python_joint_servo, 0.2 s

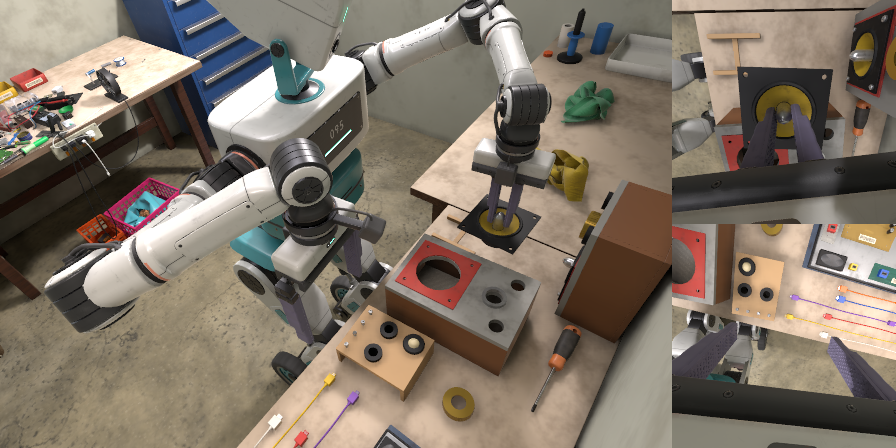R joints 141 67 -108 116 -59 107 -129, 335 -310 297, 0 0 -100, 0 -100 0, 128. L joints 117 18 -109 85 -63 84 -28, 482 69 203, 0 0 -100, 100 3 0, 21. Torso joints 268. Base. Camera 607 -576 853, -46 52 -72, 82 55 -12
right.servo_j([2.453, 1.169, -1.881, 2.028, -1.038, 1.876, -2.253])
right.gripper.move(0.128)
left.servo_j([2.049, 0.319, -1.898, 1.478, -1.103, 1.467, -0.488])
left.gripper.move(0.021)
torso.move(0.268)
base.move(0.000, 0.000, 0.000)

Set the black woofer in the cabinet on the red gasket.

right.servo_j([2.453, 1.171, -1.882, 2.031, -1.039, 1.874, -2.253])
left.servo_j([2.079, 0.208, -1.860, 1.481, -1.058, 1.465, -0.340])
left.gripper.move(0.010)
torso.move(0.269)
